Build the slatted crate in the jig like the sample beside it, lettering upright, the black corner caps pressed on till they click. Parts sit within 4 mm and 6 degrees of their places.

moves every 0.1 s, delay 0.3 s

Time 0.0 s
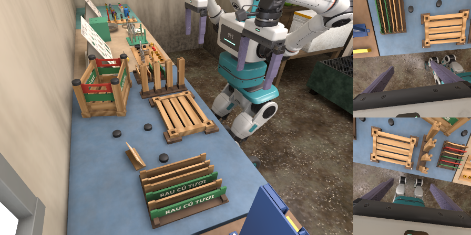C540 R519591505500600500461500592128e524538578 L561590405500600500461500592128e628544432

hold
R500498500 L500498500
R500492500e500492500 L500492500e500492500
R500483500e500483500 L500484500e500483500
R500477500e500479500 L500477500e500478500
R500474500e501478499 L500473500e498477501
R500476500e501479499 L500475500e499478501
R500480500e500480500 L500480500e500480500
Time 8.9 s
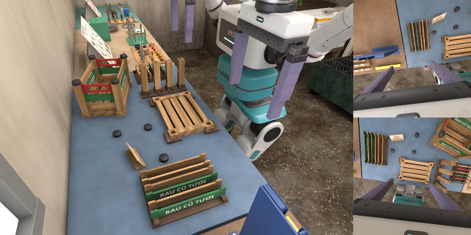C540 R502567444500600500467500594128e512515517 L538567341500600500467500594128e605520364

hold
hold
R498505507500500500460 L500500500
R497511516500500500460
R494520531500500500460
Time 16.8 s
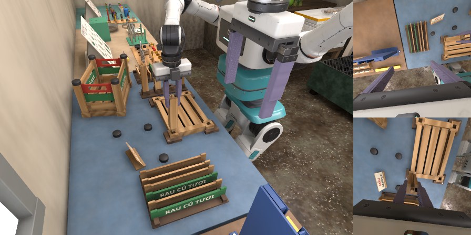C540 R493624414500600500594500533032e500546488 L535567342500600500469500595128e604520364

R501513500
R500512500
R500508500
hold
hold
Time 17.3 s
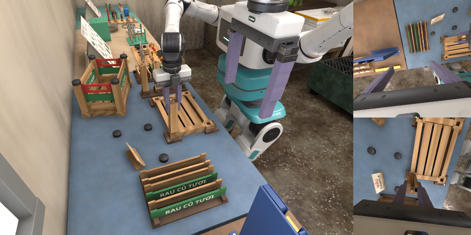C540 R494631414500600500594500533032e499549488 L535567342500600500469500595128e604520364

R500500500500500500515
hold
hold
hold
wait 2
R500499500
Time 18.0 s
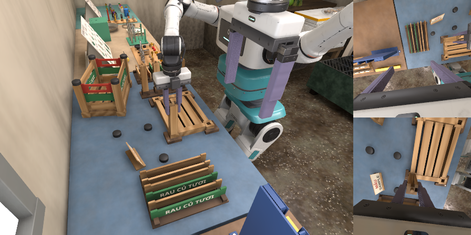C540 R493633414500600500594500533046e499550487 L535567342500600500469500595128e604520364

R500492500
R500481500
R499465502
R499452505500497500500
R496451517500491500500
R492459531501485500500
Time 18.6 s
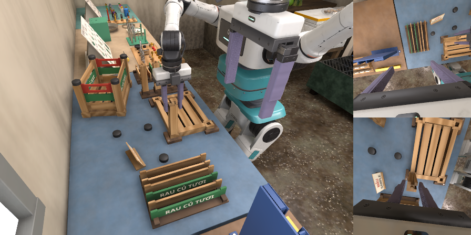C540 R494627414500600500594500533047e499548488 L535567342500600500469500595128e604520364

R487474547501477500500
R485488558500471500500
R484496563500469499500
R484499564501469499500
R484501563501469500500e490506560
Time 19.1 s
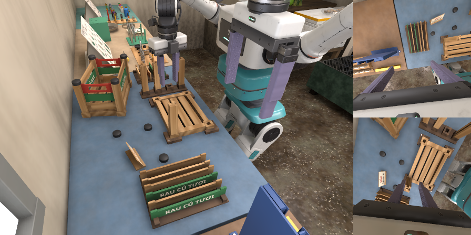C540 R489606431499600500581501559047e497538502 L535567342500600500469500595128e604520364

R484502563501468500500e495508560
R484501564501468500500e499513559
R484502564501469499500e503516557
R484502564502469499500
R484502563502469500500
